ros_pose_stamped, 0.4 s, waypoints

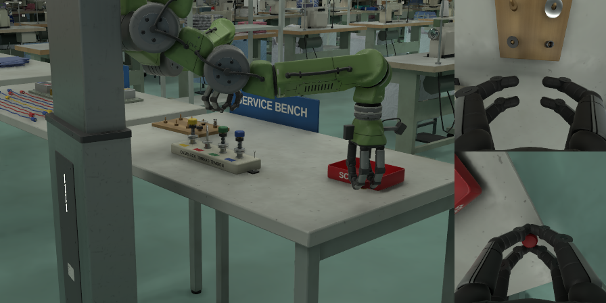R 394 -367 875, 0 0 -100, -29 -96 0, 0, tips 19 -3 146, 18 4 146, -18 2 146, -18 -4 147. L 464 393 901, 0 -1 -100, 96 28 -1, 33, tips 18 25 131, 18 -25 131, -18 -25 131, -18 25 131. Base. Camera -567 -1415 1313, 49 84 -25, 86 -50 0
right_pose: {position: {x: 0.3940, y: -0.3670, z: 0.8749}, orientation: {x: -0.989, y: 0.149, z: 0.001, w: 0.000}}
right_gripper: {position: 0.0000}
right_thumb: {thumb_x: 0.0192, thumb_y: -0.0032, thumb_z: 0.1463}
right_index: {index_x: 0.0184, index_y: 0.0040, index_z: 0.1461}
right_middle: {middle_x: -0.0184, middle_y: 0.0022, middle_z: 0.1456}
right_ring: {ring_x: -0.0184, ring_y: -0.0040, ring_z: 0.1465}
left_pose: {position: {x: 0.4643, y: 0.3927, z: 0.9015}, orientation: {x: 0.600, y: 0.800, z: -0.007, w: 0.003}}
left_gripper: {position: 0.0334}
left_thumb: {thumb_x: 0.0185, thumb_y: 0.0248, thumb_z: 0.1308}
left_index: {index_x: 0.0184, index_y: -0.0246, index_z: 0.1308}
left_middle: {middle_x: -0.0184, middle_y: -0.0249, middle_z: 0.1305}
left_ring: {ring_x: -0.0184, ring_y: 0.0248, ring_z: 0.1305}
base: {forward: 0.0000, left: 0.0000, turn_left: 0.000}

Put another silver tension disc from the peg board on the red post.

right_pose: {position: {x: 0.3940, y: -0.3664, z: 0.8751}, orientation: {x: -0.989, y: 0.149, z: 0.001, w: 0.000}}
right_thumb: {thumb_x: 0.0182, thumb_y: 0.0030, thumb_z: 0.1433}
right_index: {index_x: 0.0184, index_y: -0.0051, index_z: 0.1418}
right_middle: {middle_x: -0.0184, middle_y: -0.0054, middle_z: 0.1419}
right_ring: {ring_x: -0.0184, ring_y: 0.0053, ring_z: 0.1422}
left_pose: {position: {x: 0.4707, y: 0.5105, z: 0.8749}, orientation: {x: 0.544, y: 0.839, z: -0.001, w: -0.001}}
left_gripper: {position: 0.0335}
left_thumb: {thumb_x: 0.0185, thumb_y: 0.0249, thumb_z: 0.1308}
left_index: {index_x: 0.0184, index_y: -0.0247, index_z: 0.1307}
left_middle: {middle_x: -0.0184, middle_y: -0.0250, middle_z: 0.1304}
base: {forward: -0.0003, left: 0.0000, turn_left: 0.000}
